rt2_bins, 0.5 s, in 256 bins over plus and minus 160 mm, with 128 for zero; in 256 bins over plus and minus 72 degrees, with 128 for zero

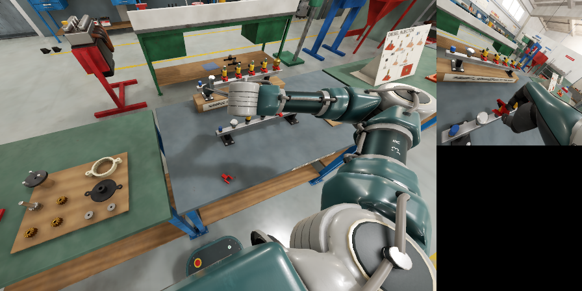R 493 -283 191, 24 -15 -96, 66 -70 28, 2, tips 15 35 124, 16 58 125, 7 45 63, -10 43 56, -22 42 51. Base. Camera 121 -32 557, 55 -22 -80, -37 -93 0

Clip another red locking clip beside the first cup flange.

0 109 90 83 131 158 68 255 128 128 128 128 128 128 128 128 128 128 128 128 128 128 128 128 128 128
